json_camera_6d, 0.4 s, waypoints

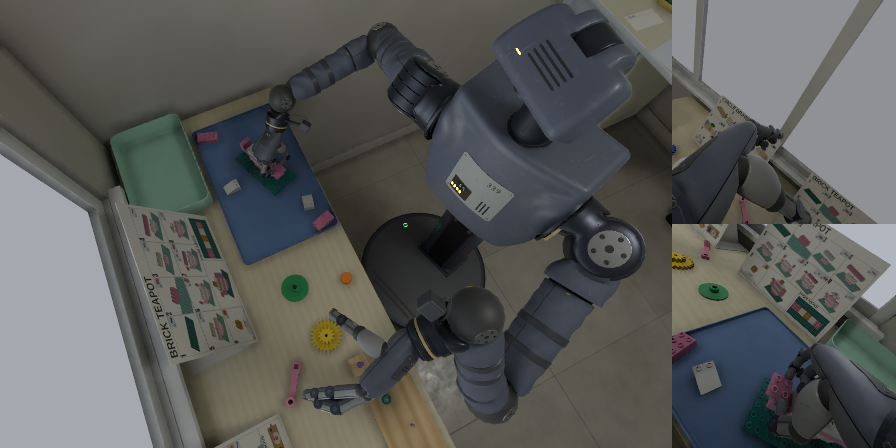R -177 -164 1211, 14 48 87, -68 69 -27, 16, tips 17 25 107, 17 67 108, 7 45 62, -10 42 56, -22 42 51. L -17 192 589, -83 -8 54, 29 -91 31, 96, tips 15 12 123, 21 -106 124, 4 -106 125, -13 -107 122, -28 -104 102. Base. Camera 1160, 0 -36 -93
{"right": {"position": [-0.177, -0.164, 1.211], "rotation": [0.722, 0.550, -0.419, -0.677, 0.685, -0.267], "gripper": 0.016, "thumb": [0.017, 0.025, 0.107], "index": [0.017, 0.067, 0.108], "middle": [0.007, 0.045, 0.062], "ring": [-0.010, 0.042, 0.056], "little": [-0.022, 0.042, 0.051]}, "left": {"position": [-0.017, 0.192, 0.589], "rotation": [-0.469, -0.412, -0.781, 0.288, -0.908, 0.306], "gripper": 0.096, "thumb": [0.015, 0.012, 0.123], "index": [0.021, -0.106, 0.124], "middle": [0.004, -0.106, 0.125], "ring": [-0.013, -0.107, 0.122], "little": [-0.028, -0.104, 0.102]}, "base": [0.000, 0.000, 0.000]}

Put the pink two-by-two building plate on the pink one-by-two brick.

{"right": {"position": [-0.177, -0.163, 1.215], "rotation": [0.722, 0.550, -0.419, -0.677, 0.685, -0.268], "gripper": 0.001, "thumb": [0.017, 0.031, 0.104], "index": [0.018, 0.060, 0.105], "middle": [0.007, 0.045, 0.062], "ring": [-0.011, 0.042, 0.056], "little": [-0.022, 0.042, 0.050]}, "left": {"position": [-0.017, 0.192, 0.589], "rotation": [-0.469, -0.412, -0.781, 0.288, -0.908, 0.306], "gripper": 0.096, "thumb": [0.015, 0.012, 0.123], "index": [0.021, -0.106, 0.124], "middle": [0.004, -0.106, 0.125], "ring": [-0.013, -0.107, 0.122], "little": [-0.028, -0.104, 0.102]}, "base": [0.000, 0.000, 0.000]}
